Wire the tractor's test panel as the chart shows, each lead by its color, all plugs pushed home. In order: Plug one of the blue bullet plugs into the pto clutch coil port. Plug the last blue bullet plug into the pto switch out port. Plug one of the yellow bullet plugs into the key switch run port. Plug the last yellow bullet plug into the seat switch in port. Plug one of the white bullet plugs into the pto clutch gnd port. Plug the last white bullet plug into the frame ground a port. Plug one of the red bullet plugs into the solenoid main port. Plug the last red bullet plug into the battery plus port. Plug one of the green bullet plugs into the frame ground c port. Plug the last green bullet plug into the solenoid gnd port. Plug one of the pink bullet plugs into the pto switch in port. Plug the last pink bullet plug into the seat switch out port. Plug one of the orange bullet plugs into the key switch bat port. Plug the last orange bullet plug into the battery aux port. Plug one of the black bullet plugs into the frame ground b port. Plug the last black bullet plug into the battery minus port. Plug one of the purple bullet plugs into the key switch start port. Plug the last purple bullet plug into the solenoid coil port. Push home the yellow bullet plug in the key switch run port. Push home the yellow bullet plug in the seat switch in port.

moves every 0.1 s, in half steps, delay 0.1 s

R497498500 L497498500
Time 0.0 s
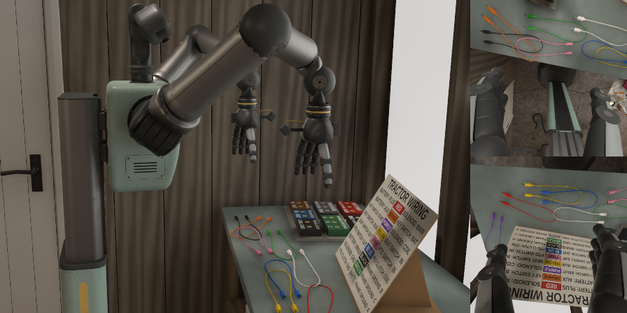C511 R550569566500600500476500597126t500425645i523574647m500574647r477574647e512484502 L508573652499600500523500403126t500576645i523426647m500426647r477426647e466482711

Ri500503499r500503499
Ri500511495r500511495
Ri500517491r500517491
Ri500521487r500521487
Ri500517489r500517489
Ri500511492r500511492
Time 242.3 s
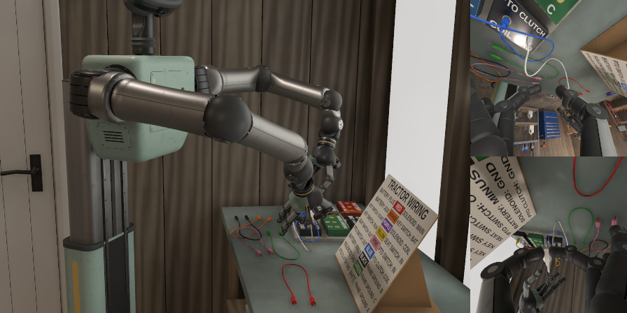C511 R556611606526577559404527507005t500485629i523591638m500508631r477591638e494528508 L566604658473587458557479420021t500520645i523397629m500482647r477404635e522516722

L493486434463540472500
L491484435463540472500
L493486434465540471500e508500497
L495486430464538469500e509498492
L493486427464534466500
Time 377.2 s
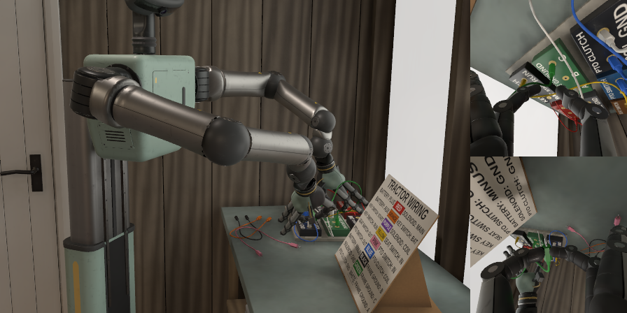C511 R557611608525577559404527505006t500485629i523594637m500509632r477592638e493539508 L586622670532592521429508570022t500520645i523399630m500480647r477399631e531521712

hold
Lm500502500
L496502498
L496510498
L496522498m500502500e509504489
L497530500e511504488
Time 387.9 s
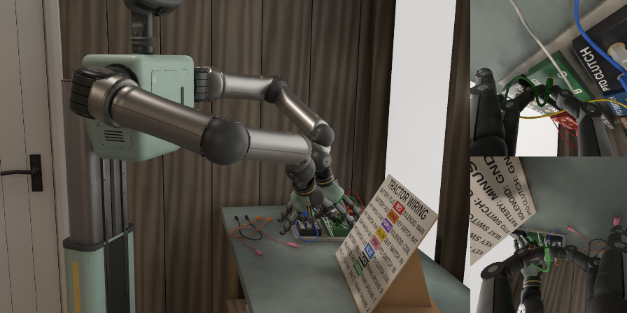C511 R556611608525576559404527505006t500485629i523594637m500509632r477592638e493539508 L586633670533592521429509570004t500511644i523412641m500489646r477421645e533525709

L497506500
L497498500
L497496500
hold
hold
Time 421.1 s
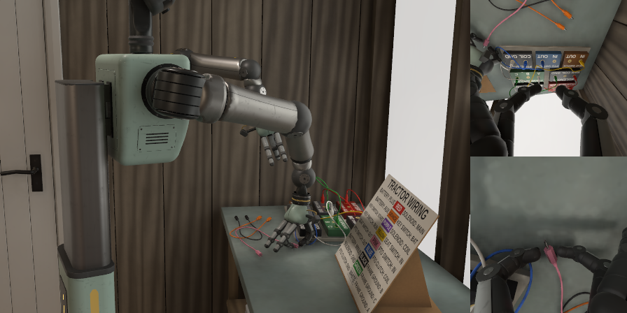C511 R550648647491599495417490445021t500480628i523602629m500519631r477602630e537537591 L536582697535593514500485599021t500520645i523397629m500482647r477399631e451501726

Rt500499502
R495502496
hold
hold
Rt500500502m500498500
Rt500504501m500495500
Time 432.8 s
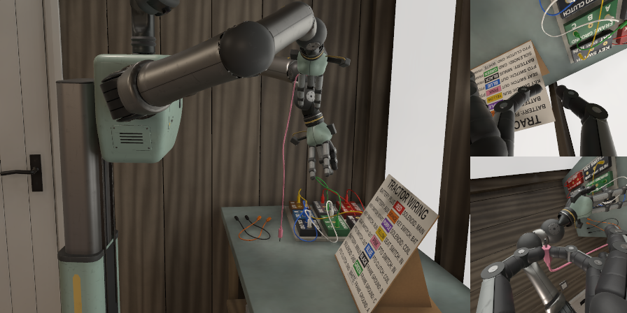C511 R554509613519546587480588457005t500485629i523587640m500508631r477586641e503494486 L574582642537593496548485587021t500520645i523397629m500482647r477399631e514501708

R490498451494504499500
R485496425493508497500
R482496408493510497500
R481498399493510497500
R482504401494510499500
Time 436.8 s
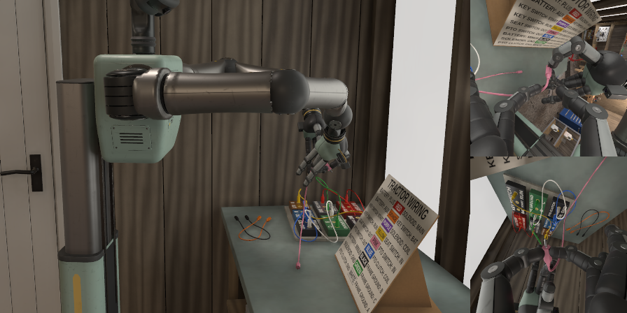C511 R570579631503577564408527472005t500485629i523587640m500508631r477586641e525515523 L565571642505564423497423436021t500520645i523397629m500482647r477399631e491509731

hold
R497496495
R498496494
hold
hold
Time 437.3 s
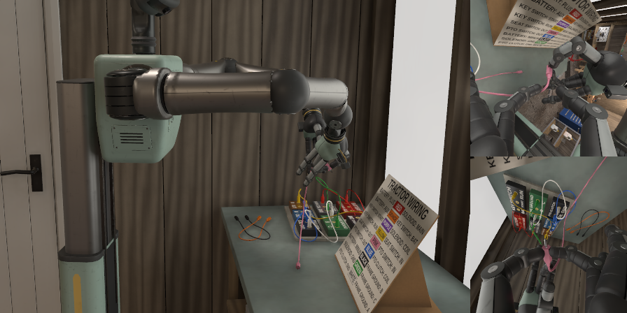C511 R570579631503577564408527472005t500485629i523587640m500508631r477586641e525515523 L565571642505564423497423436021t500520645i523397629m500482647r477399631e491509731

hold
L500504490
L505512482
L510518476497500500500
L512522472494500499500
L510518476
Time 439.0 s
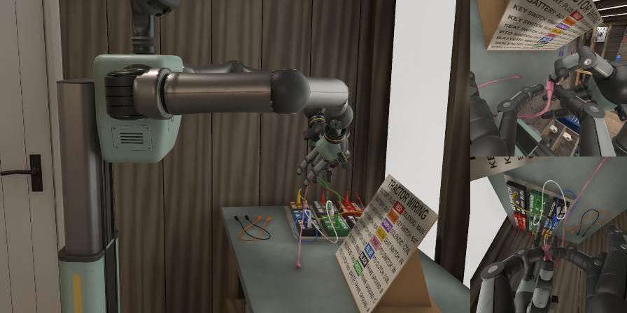C511 R571579631503577564408527472005t500485629i523587640m500508631r477586641e525515523 L568577636504562422497422438011t500515645i523397629m500487647r477400631e496512727

Lt500501500m500506500
Lt500493498i500501501m500509496r500498498
Lt500482492i500505504m500523487r500501500
Lt500472485i500506505m500535475r500504503
Lt500471484i500506505m500538473r500505504
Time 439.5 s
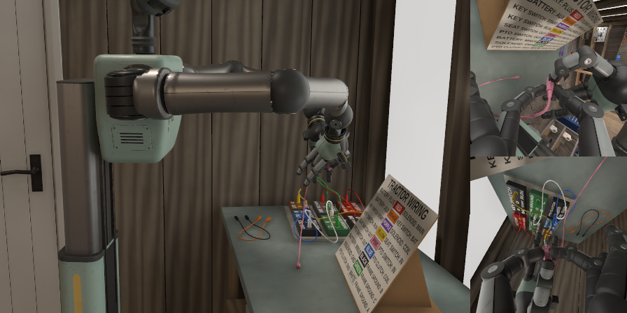C511 R570578631503577564408527472005t500485629i523587640m500508631r477586641e525515523 L568577636504562422497422438005t500513644i523401632m500491646r477404635e496512727

Li500506505r500505503
Li500506505r500503502
Li500507505r500502501
Li500507504
Li500506504r500498499
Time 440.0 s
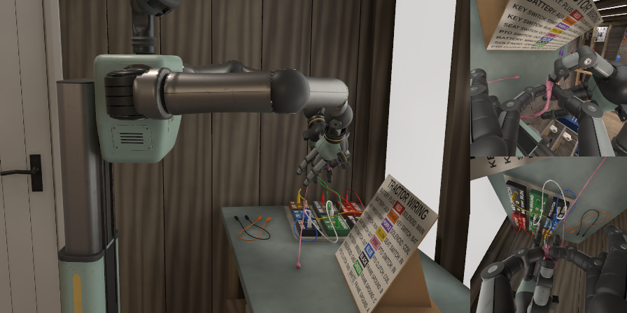C511 R570578631503577564408527472005t500485629i523587640m500508631r477586641e525515523 L568577636504562422497422438004t500513644i523409638m500491646r477414642e496512727

L497496500i500506504
Li500507504
Li500503502
hold
Li500501500
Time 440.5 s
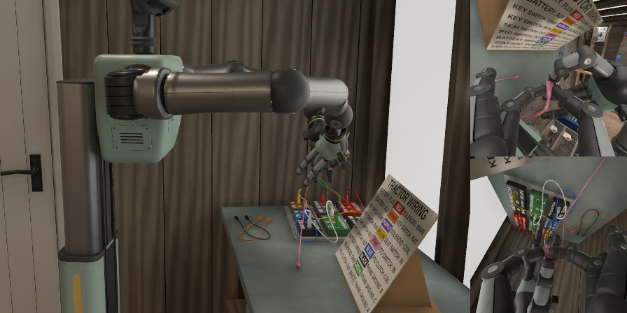C511 R570578631503577564408527472005t500485629i523587640m500508631r477586641e525515523 L568577636504562422497422438004t500513644i523416643m500491646r477412640e496512727

Rt500501499m500498498 Li500500499
Rt500501500m500499500
Rt500499500m500501500 Li500502501
Rm500501500 Li500505502m500538473
Rt500498500m500502500
Rt500498500m500502500 L496498498
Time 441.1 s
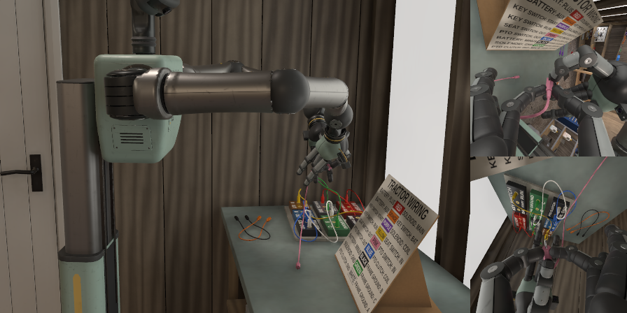C511 R571579631503577564408527472008t500484629i523587640m500509631r477586641e525515523 L568577636504562422497422438004t500513644i523421645m500491646r477412640e496512727

Rt500494500i500501499m500505500r500501499
Rt500493500i500508495m500509500r500508495
Rt500495500i500510494r500511492
Rt500499500i500509494r500511492
Ri500508494r500509493
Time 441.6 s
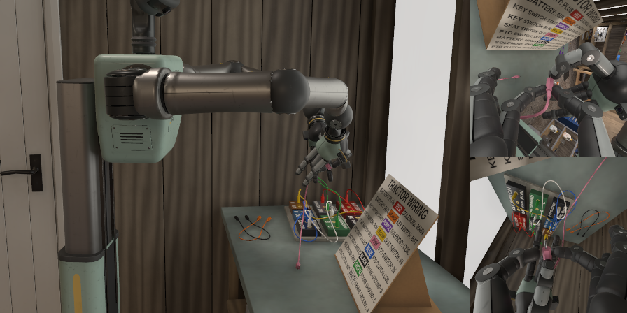C511 R571579631503577564408527472022t500478629i523595635m500518631r477594636e525515523 L568577636504562422497422438004t500513644i523422645m500491646r477412640e496512727

Ri500506495
R500494483i500505496r500504497
R506486457
R498492431497502502500e490486454 L496498508
R477512414492504506500e484490443 L492498527
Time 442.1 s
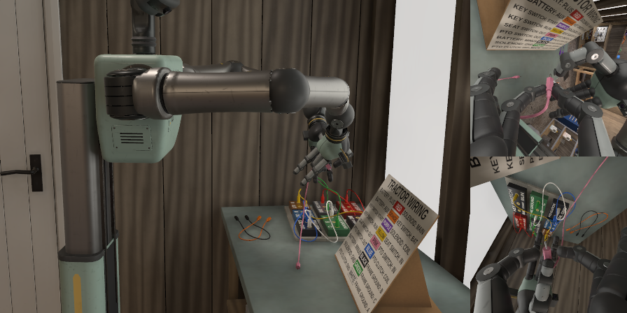C511 R572577625503577564408527472022t500479629i523602629m500519631r477602629e523513517 L568577636504562422497422438004t500513644i523422645m500491646r477412640e496512728

R455534422484510511500 L489496551
R439550440475516517500 L485496574
R434556461470518521500 L485498574
R435560470466520521500 L490500556
R439564472463524521500 L495500531
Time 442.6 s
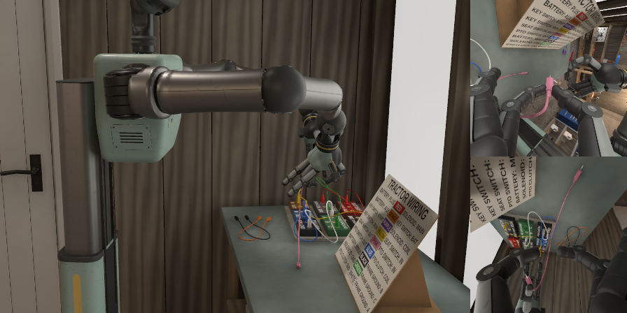C511 R558589608499588547402509481022t500479629i523602629m500519631r477602629e522513512 L566577652505562422497422438004t500513644i523422645m500491646r477412640e488511733

R446568474464524518500 L497498509
R454576476463524516500
R463582482463526514500
R473588489464524511500e515530587
R485598496467522508500e509536594
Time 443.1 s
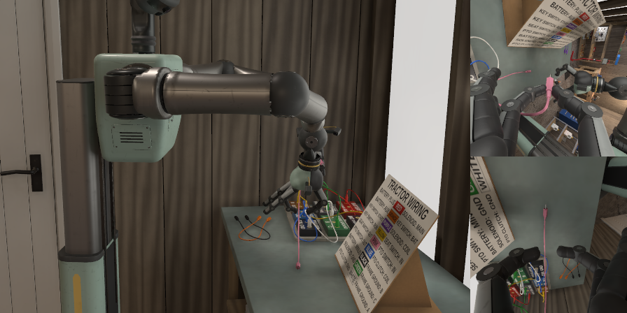C511 R546610602491598516401490505022t500479629i523602629m500519631r477602629e526519528 L565577654504562422497422438004t500513644i523422645m500491646r477412640e487511733

R494590499476516504500e506540581
R497568500487508502500e498538550
R498540497
R497516495499500498500
hold
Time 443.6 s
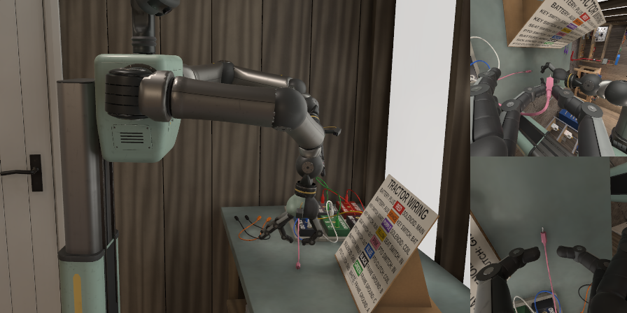C511 R545629602488599502402488517022t500479629i523602629m500519631r477602629e526527539 L566577654504562422497422438004t500513644i523422645m500491646r477412640e487512733

hold
hold
hold
hold
R499498498
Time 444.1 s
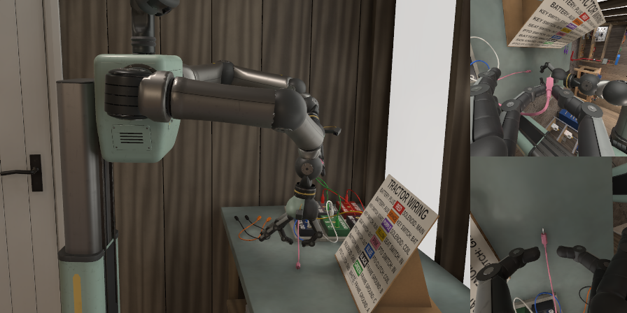C511 R545629602489599502402489516022t500479629i523602629m500519631r477602629e526526540 L565577655504562422497422438004t500513644i523422645m500491646r477412640e487512733

hold
hold
R497500500
hold
R497500500
R498512501
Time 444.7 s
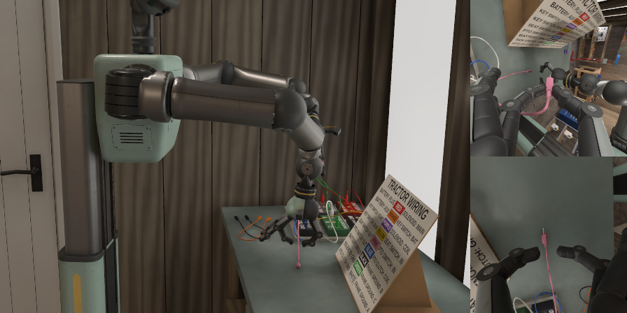C511 R545629602489599502402489516022t500479629i523602629m500519631r477602629e526527540 L565577654504562422497422438004t500513644i523422645m500491646r477412640e487512733

R501528504
R501542509
R502554510
R500558507
R499556506
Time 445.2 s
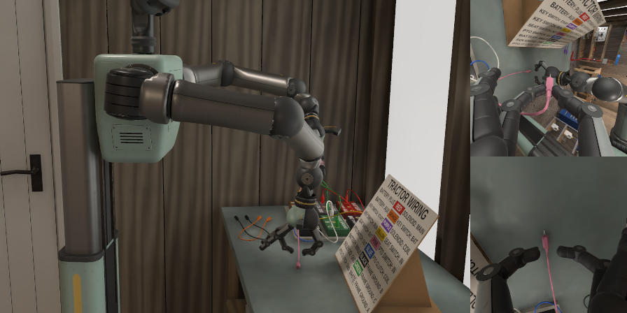C511 R546641605488599502402488517022t500479629i523602629m500519631r477602629e525535546 L565577655504562422497422438004t500513644i523422645m500491646r477412640e487512733

R498544501
R499528498
R498512497
R496506498502498499500
hold
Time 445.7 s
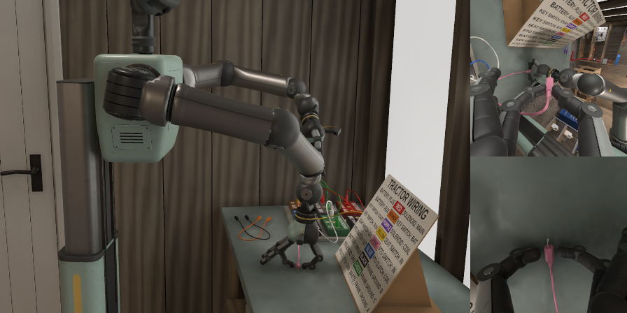C511 R547648605489599502402489516021t500480628i523602629m500519631r477602629e524539548 L565577654505562422497422438004t500513644i523422645m500491646r477412640e487511733

hold
Rt500499502m500498500
Rt500503502m500495500
Rm500495500
Rm500495500
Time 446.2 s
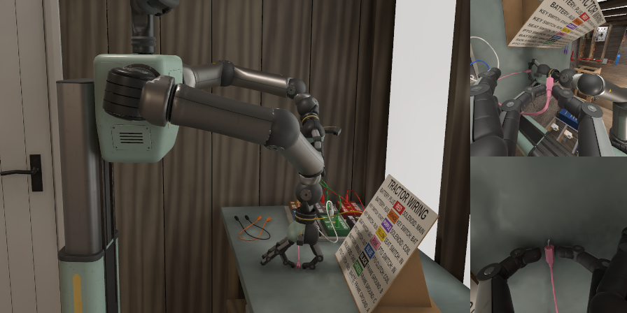C511 R547648605490599502402489516015t500482628i523602629m500516631r477602629e524539548 L565577654504562422497422438004t500513644i523422645m500491646r477412640e488512733

Rt500502502m500495500
Rt500502502m500495500
Rt500502501
Rt500498501m500499499
Rt500499500i500499501m500497498r500499501
Rt500501500i500495504m500495497r500495504
R493498497i500494505r500494505 L498500501
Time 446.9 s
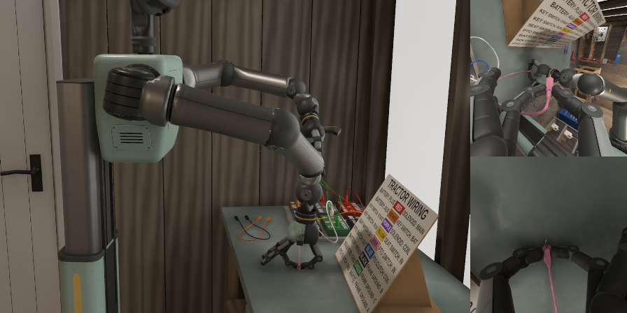C511 R547648605489599502402489516009t500484627i523602630m500511630r477602630e524539548 L565577654504562422497422438004t500513644i523422645m500491646r477412640e487512733

R493474497t500502500i500494505r500494505 L497506517503494508500
R496446498t500503500i500494505r500494505 L495514538504486517500
R498414497504496499500i500494504m500496498r500494504 L493520556507476527500
R498396497512492499500t500504499i500495503m500494498 L490526566511470536500
R499390498518488497500i500496503m500493497r500496503 L490526566513464540500
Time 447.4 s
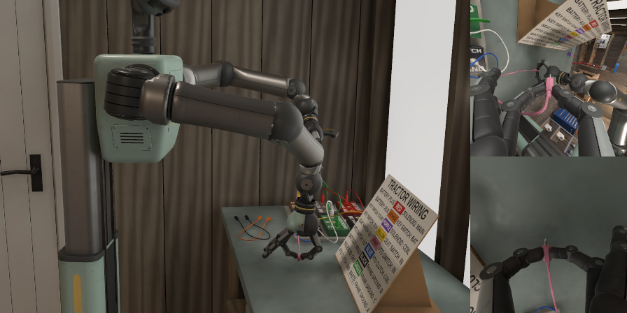C511 R546635605490599504401489513006t500485628i523592637m500509630r477592637e526529540 L565581665505566425517425436004t500513644i523422645m500491646r477412640e486512734

R502394503521486495500t500505498i500493504m500492497r500493504e502440440 L493526561513462540500e504490499
R508400514523484494500i500493504m500492496 L494524558513460540500
R513406530525484494500t500506497r500495503 L493522556513458540500
R521416544526482492500i500494503r500495503 L491524557515456539500
R527428557526482489500t500505498i500494503m500493496r500495503 L493522556514456537500
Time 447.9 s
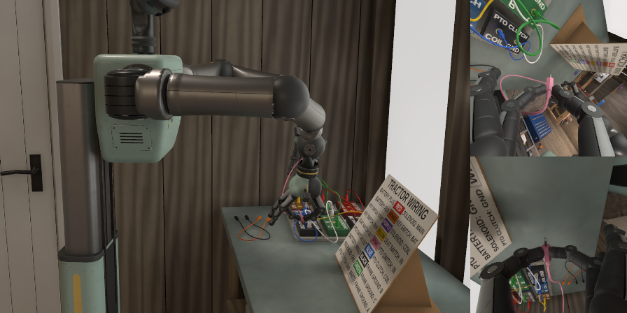C511 R549608610493597524400494498005t500485629i523584642m500508631r477585642e526516527 L563588682504576435565448444004t500513644i523422645m500491646r477411640e485511734

R531440566526482489500t500504498m500494496r500496502 L494522555514454537500
R535450571528482488500m500494497r500499500 L493522553515452536500
R537454574527482486500i500501500m500495497 L493522553516452533500
R538456576527484486500t500503498i500502499 L493522553515452531500
R537456577524486486500i500504498r500502499 L493524556513452530500
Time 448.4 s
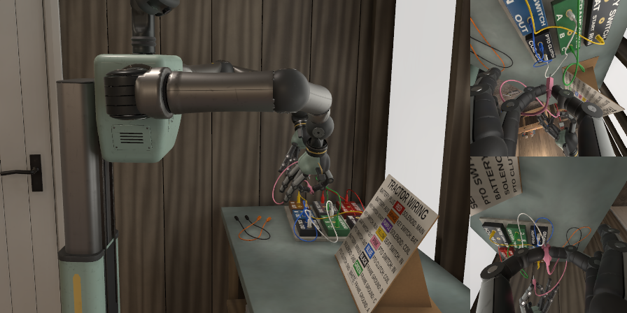C511 R559593630498589546402508480005t500485629i523580644m500508631r477581644e526515532 L562595698504585448595481476004t500513644i523422645m500491646r477411640e486512734

R538456579523486484500i500504498r500503498 L493530556514452527500
R539454580521488485500t500503499i500504498r500504498 L493542553513452525500
R538454579518490487500i500503498r500504498 L495554545513454522500
R531462562513492491500i500503498 L496576529510464518500
R519474541510496493500 L496588515507476510500
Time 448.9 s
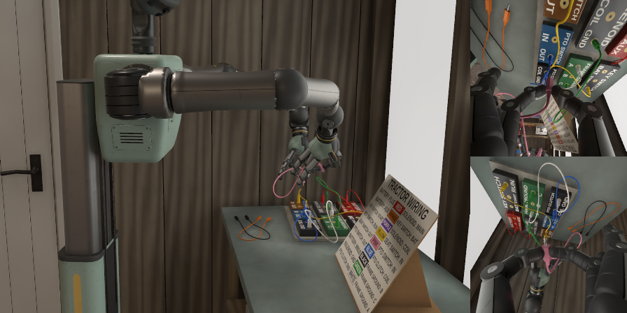C511 R570581652502578562407524472005t500485629i523585642m500508631r477586641e526514546 L561607712503591459598506519004t500512644i523422645m500491646r477411640e489516733

R509486516 L496578505506486505500
R500494503i500502499m500496497r500501499 L499552498
Rm500496498r500502499 L497526495
hold
hold
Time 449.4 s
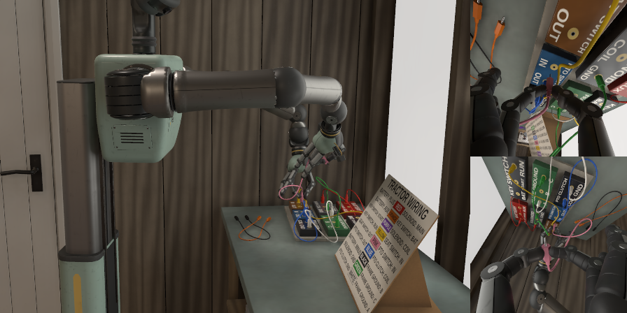C511 R572579656503576564408527472005t500485629i523588640m500508631r477588640e526514548 L561623714502593462596509528004t500512644i523422645m500491646r477411640e491521731

hold
hold
Ri500501499r500501499
R497498495t500502499
R495498493i500502499
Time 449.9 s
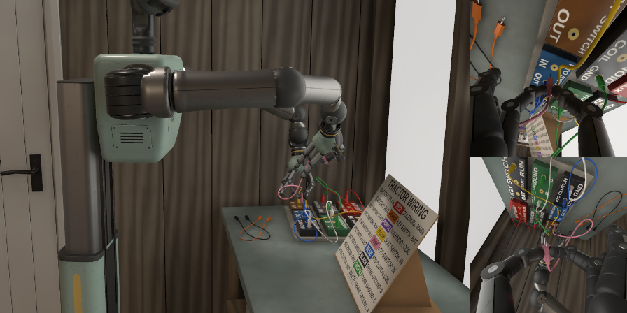C511 R572579656503576564408527472005t500485629i523588640m500508631r477588640e526514547 L561623714503593462596509528004t500512644i523422645m500491646r477411640e491521731

Rr500501499
hold
Rr500502499
Ri500501499
L499500498
L500504497500500497500
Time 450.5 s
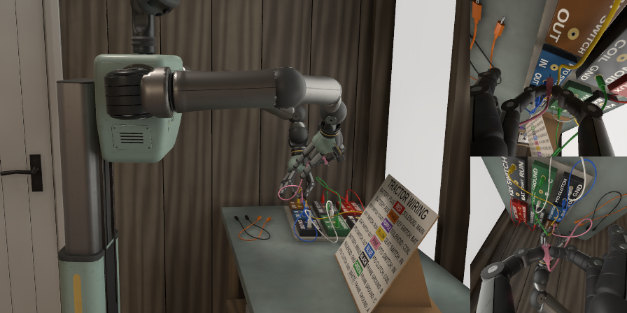C511 R572579656503576564408527472005t500485629i523591638m500508631r477591638e526514547 L561623714503593462596509528004t500512644i523422645m500491646r477411640e491521731

L502510496502500496500
L502516496505500497500
L502516496505500497500e510504493
L500512497e510502493
L498506497e511502495
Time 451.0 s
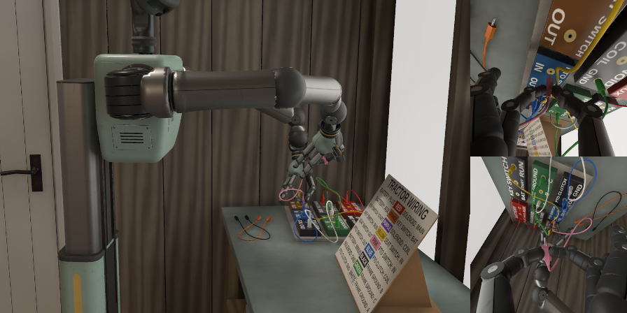C511 R572579656503576564408527472005t500485629i523591638m500508631r477591638e526514547 L562628714505593465596505528004t500512644i523422645m500491646r477411640e492522731

L496506498
L496508498
L497508500
L499504498
hold
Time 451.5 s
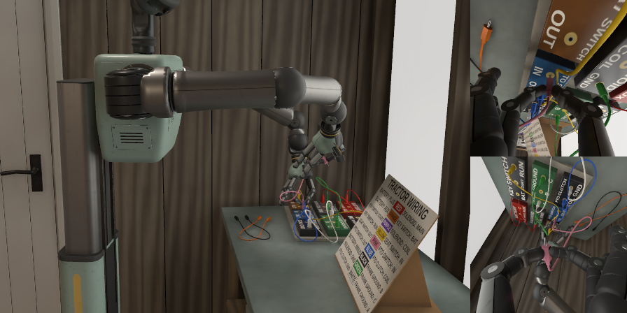C511 R572579656503576564408527472005t500485629i523591638m500508631r477591638e526514547 L562630713505593465596505528004t500512644i523422645m500491646r477411640e492523730

hold
hold
L498506497502500499500
L498512497
L498516497503500500500
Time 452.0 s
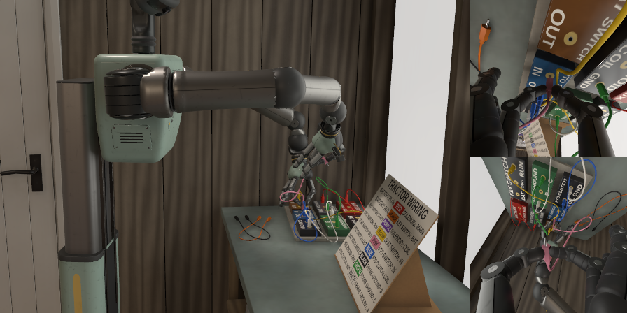C511 R572579656503576564408527472005t500485629i523591638m500508631r477591638e526514547 L562631713506594465596505528004t500512644i523422645m500491646r477411640e492524730

L499518498
L497520500
L497520500
R500500500 L497516500
L496510498
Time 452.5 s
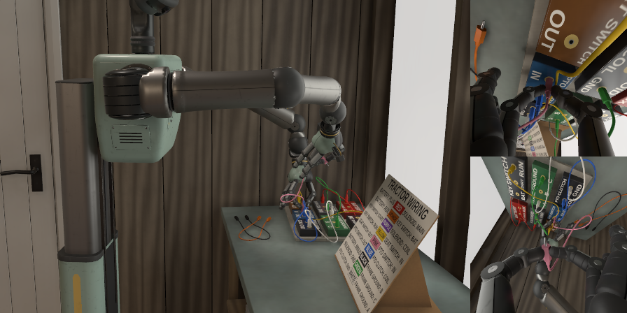C511 R571579656503576564408527472005t500485629i523591638m500508631r477591638e526514548 L563633713506594465596505528004t500511643i523422645m500490646r477411640e494525729

L496504498
L496498498
hold
hold
L496498498
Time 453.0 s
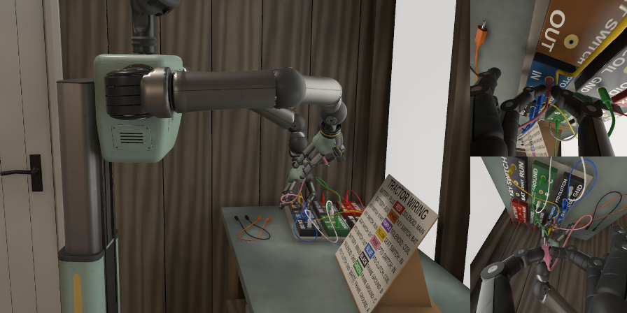C511 R572579656503576564408527472005t500485629i523591638m500508631r477591638e526514547 L563633713505594466596505528004t500512644i523422645m500490646r477411640e493524730

hold
Lt500474486
Lt500482490i500493497m500530482r500496497
Lt500496498i500483491m500509495r500492494
Lt500507501i500481489m500494500r500487490
Lt500508501i500485490m500491501r500487490
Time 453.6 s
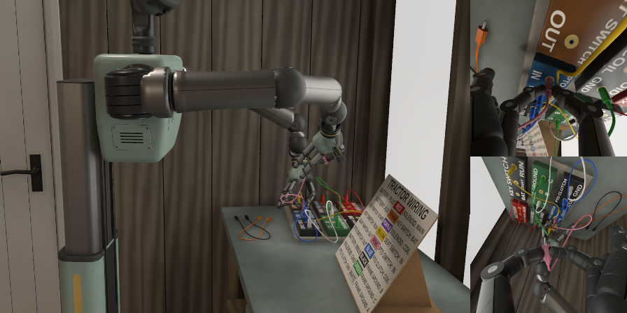C511 R572579656503576564408527472005t500485629i523591638m500508631r477591638e526514547 L562633713505594466596505528008t500514644i523408638m500488646r477407637e493524730

Lt500509501i500491492m500491501
Lt500506501i500494494m500494501r500496496
Lt500502500m500499500r500497497
L497492500r500497497
L496468505t500499500i500499499
